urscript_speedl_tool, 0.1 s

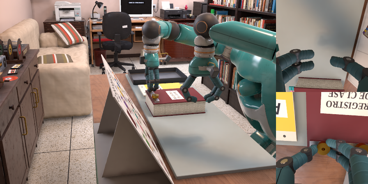R 52 393 1144, 0 100 0, 29 0 -96, 15, tips 0 -16 144, 12 15 146, -12 16 146. L 198 341 849, 1 100 0, -98 1 -18, 27, tips 0 23 129, 12 -21 130, -12 -21 130. Base. Camera 488, 0 34 94, 100 0 0

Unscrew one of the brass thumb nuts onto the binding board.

speedl(in_tool([-0.004, -0.002, -0.002, 0.00, 0.02, -2.07]), a=5) # right
rq_move(255) # right
set_thumb([0.000, 0.000, 0.000]) # right
set_index([0.000, 0.012, 0.001]) # right
set_middle([0.000, 0.000, 0.000]) # right
speedl(in_tool([0.000, 0.000, 0.000, 0.00, 0.00, 0.00]), a=5) # left
rq_move(199) # left
set_thumb([0.000, 0.000, 0.000]) # left
set_index([0.000, 0.000, 0.000]) # left
set_middle([0.000, 0.000, 0.000]) # left
set_base([0.000, 0.000, 0.00])
